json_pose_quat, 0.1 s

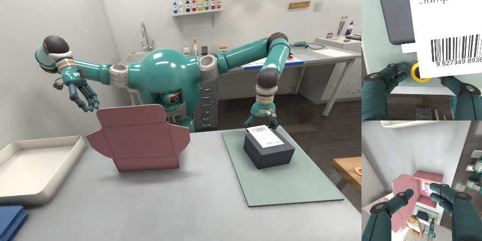R 410 -267 1025, 40 32 -86, -91 2 -41, 32, tips 0 -25 145, 12 24 146, -12 24 146. L 415 397 826, 8 1 -100, -4 -100 -1, 57, tips 0 38 145, 12 -37 147, -12 -37 146. Base. Camera 953 84 1293, -83 -2 -56, 3 99 -9
{"right": {"position": [0.410, -0.267, 1.025], "rotation": [0.263, -0.697, 0.666, -0.036], "gripper": 0.032, "thumb": [0.000, -0.025, 0.145], "index": [0.012, 0.024, 0.146], "middle": [-0.012, 0.024, 0.146]}, "left": {"position": [0.415, 0.397, 0.826], "rotation": [0.005, -0.999, 0.020, -0.042], "gripper": 0.057, "thumb": [0.000, 0.038, 0.145], "index": [0.012, -0.037, 0.147], "middle": [-0.012, -0.037, 0.146]}, "base": [0.000, 0.000, 0.000]}

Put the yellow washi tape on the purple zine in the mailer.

{"right": {"position": [0.410, -0.266, 1.026], "thumb": [0.000, -0.025, 0.146], "index": [0.012, 0.024, 0.147], "middle": [-0.012, 0.025, 0.147]}, "left": {"position": [0.414, 0.397, 0.825], "rotation": [0.002, -0.999, 0.020, -0.041], "gripper": 0.035, "thumb": [0.000, 0.025, 0.145], "index": [0.012, -0.025, 0.147], "middle": [-0.012, -0.025, 0.147]}}
